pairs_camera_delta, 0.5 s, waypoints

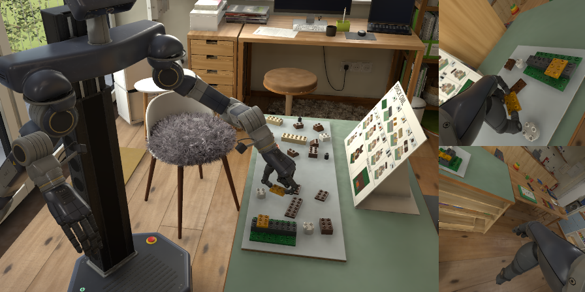R -330 214 1018, 0 86 52, 76 33 -55, 96, tips 15 -12 123, 21 106 124, 4 106 125, -13 107 122, -28 104 102. L 182 139 1297, 1 85 52, -81 -30 50, 27, tips 16 -19 107, 17 -76 108, 6 -45 63, -10 -43 55, -22 -42 51. Base. Camera 1601, 0 -86 -51

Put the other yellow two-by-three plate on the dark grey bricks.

R: position x=+0 y=+0 z=+0 rotation rx=+0.0 ry=+0.4 rz=+0.2 | L: position x=+3 y=+31 z=-58 rotation rx=-0.2 ry=+30.7 rz=+19.0 grip=-15 thumb thumb_x=+0 thumb_y=-5 thumb_z=-1 index index_x=+0 index_y=+4 index_z=-2 middle middle_x=+0 middle_y=+0 middle_z=+0 ring ring_x=+0 ring_y=+0 ring_z=+0 little little_x=+1 little_y=+1 little_z=+1 | base forward=+0 left=+0 turn_left=-0.1
